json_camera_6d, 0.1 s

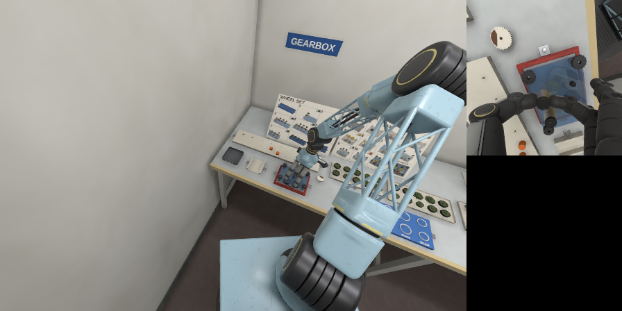R 383 94 1058, -6 67 74, -71 49 -50, 17, tips 0 -23 157, 30 95 176, 0 18 159, -30 94 177. Base. Camera 930, 0 -63 -78
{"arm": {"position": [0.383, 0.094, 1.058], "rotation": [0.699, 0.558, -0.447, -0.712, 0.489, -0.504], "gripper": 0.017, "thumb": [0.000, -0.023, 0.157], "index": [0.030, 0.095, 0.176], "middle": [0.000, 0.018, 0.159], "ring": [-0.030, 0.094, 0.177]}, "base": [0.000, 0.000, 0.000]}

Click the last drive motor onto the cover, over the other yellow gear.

{"arm": {"position": [0.383, 0.099, 1.065], "rotation": [0.699, 0.554, -0.452, -0.713, 0.492, -0.500], "gripper": 0.002, "thumb": [0.000, -0.009, 0.151], "index": [0.030, 0.095, 0.176], "middle": [0.000, -0.004, 0.147], "ring": [-0.030, 0.094, 0.177]}, "base": [0.000, 0.000, 0.000]}
